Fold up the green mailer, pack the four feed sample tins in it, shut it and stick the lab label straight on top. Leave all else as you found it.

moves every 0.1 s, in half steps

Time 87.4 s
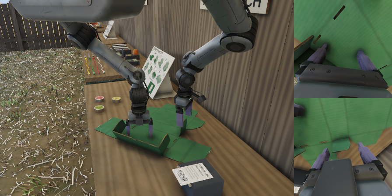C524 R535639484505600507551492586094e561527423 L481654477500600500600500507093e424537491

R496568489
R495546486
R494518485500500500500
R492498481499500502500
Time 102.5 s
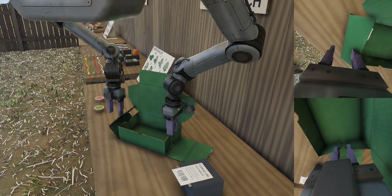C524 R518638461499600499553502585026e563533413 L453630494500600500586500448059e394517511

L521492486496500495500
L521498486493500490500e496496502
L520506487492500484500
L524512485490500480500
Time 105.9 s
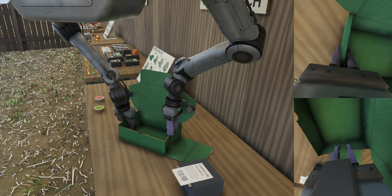C524 R518638461499600498553502584026e563533413 L470649491519594529586499448018e405530502

hold
hold
hold
hold
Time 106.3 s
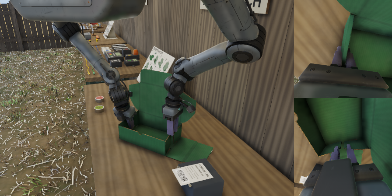C524 R518638461499600498553502584026e563533413 L469648491518594529586500448014e405530502

L497498500
hold
hold
hold
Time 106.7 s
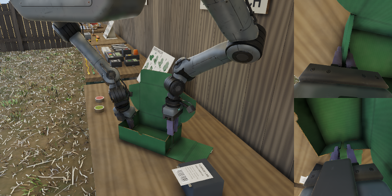C524 R518638461499600498553502584026e563533413 L469648491517594530585501448013e405530502

hold
hold
L502504504509500492507
L506512509518500486500e515502496
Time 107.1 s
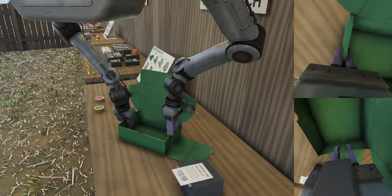C524 R518638461499600498553502584026e563533413 L469649491517594530585501448013e405531502

L507514510522500484500
L507518510522498487507
L506524505512498494500
L505526504508500496510e509520482
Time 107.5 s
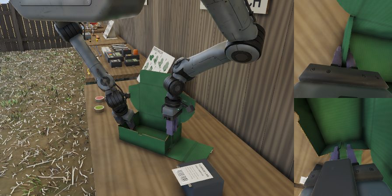C524 R517638461499600498553502584026e562533413 L470650493524588540586500448014e408531501

L506526502506500495508
L505520504507498498500
L503506502504498498500
L503486500499498502500
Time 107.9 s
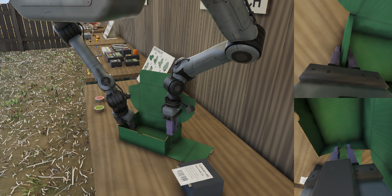C524 R517638461499600499553502584026e562533413 L470650492524590537585499448022e406532501

L499458494488498509500
L495432486479500514500
L488418483472500517500
L489422482471500518500
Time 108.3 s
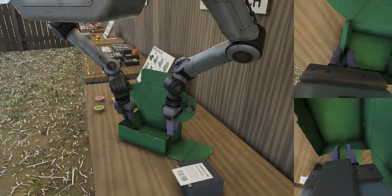C524 R518638461499600498553502584026e563533413 L470640490517595526585499448022e399528504

L501456473470500520500
L517492461470500520500
L515516466475500516500
L502528481484500511500
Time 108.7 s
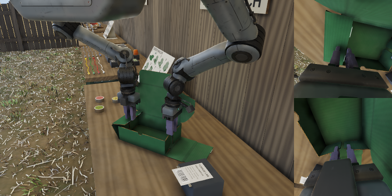C524 R517638461499600499553502585026e562533413 L471633484502600503586500448022e406529503

L495528494
L498524496497500500500
L498528496
L498532496
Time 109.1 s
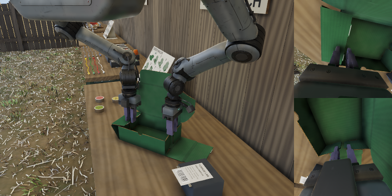C524 R517638461499600498553502585026e562533413 L471635484500600500586500448022e408529502

L498534496
hold
hold
hold
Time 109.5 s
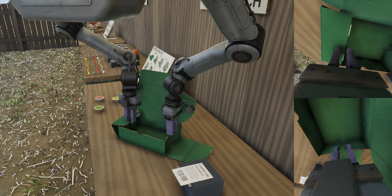C524 R517638461499600498553502585026e562533413 L471635484499600500586501448022e409530502

hold
hold
L497536498
L497538498
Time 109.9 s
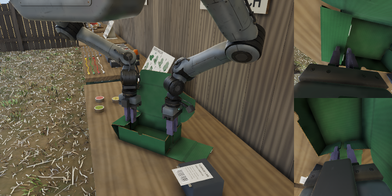C524 R517638461499600498553502585026e562533413 L471635484499600500586501448022e409530502

hold
hold
hold
hold
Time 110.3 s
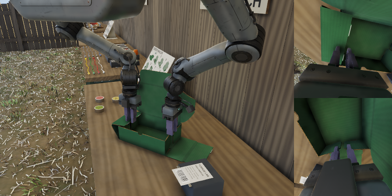C524 R517638461499600498553502585026e562533413 L471635484499600500586501448022e409530502

hold
L495538496
hold
hold
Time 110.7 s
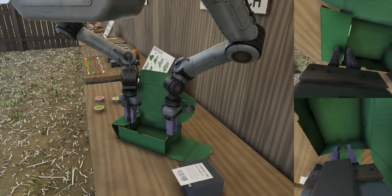C524 R517638461499600498553502585026e563533413 L471635484499600500586501448022e409530502

hold
hold
hold
hold
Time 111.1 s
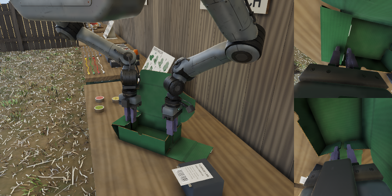C524 R517638461499600498553502585026e563533413 L471635484499600500586501448022e409530502

hold
hold
hold
hold
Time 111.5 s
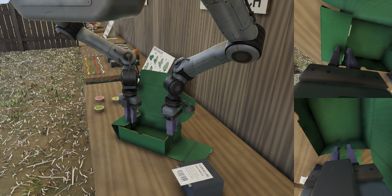C524 R517638461499600499553502585026e562533413 L471635484499600500586501448022e409530502

hold
hold
hold
hold
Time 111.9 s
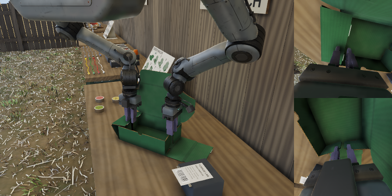C524 R517638461499600499553502585026e562533413 L471635484499600500586501448022e409530502

hold
hold
hold
L494538498
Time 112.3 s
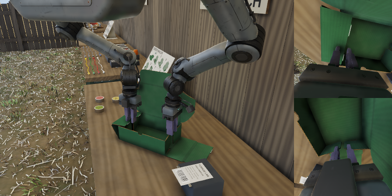C524 R517638461499600499553502585026e562533413 L471635484499600500586501448022e409530502

hold
hold
hold
hold
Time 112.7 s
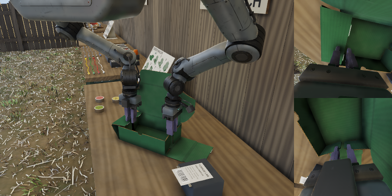C524 R517638461499600499553502585026e562533413 L471635483499600500586501448022e409530502

hold
hold
hold
hold
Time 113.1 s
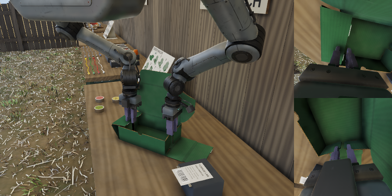C524 R517638461499600499553502585026e562533413 L471635483499600500586501448022e409530502

hold
hold
hold
hold
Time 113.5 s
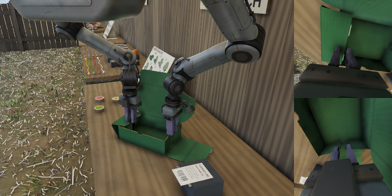C524 R517638461499600499553502585026e562533413 L471635483499600500586501448022e409530502

hold
hold
L493502500
L489466502e483480519
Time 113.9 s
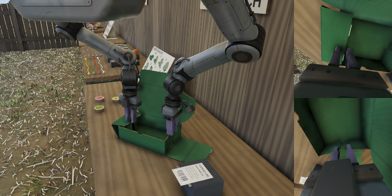C524 R518638461499600499553502585026e563533413 L471635484499600500586501448022e408530502

L481432508
L470422520498500499540
L450442530500500500540
L435464539500500500540
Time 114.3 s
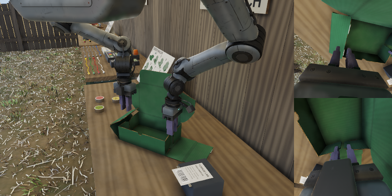C524 R518638461499600499553502585026e563533413 L464621488500600500586500448022e399522509

L423484542499500502540
L423496545500502500540
L427506543500502500540
L434512538500500500528
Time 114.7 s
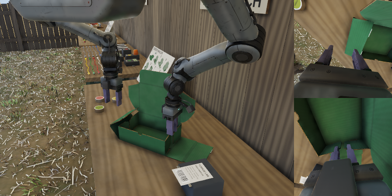C524 R518638461499600499553502585026e563533413 L448619498500600500585500448069e382516510

L461510521
L486504505
hold
hold
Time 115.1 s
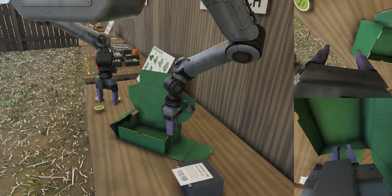C524 R518638461499600499553502585026e563533413 L443620500500600500585500448083e378514509

hold
hold
L512532491
L525558484
L535550477
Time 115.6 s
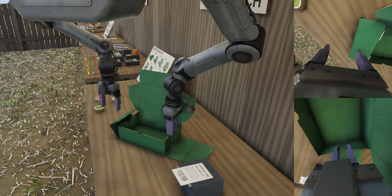C524 R517638461499600499553502585026e563533413 L445626499500600500585500448083e382518508

L538528476
L541514473496500495500
L541508473493500490500
L539506475491500486500
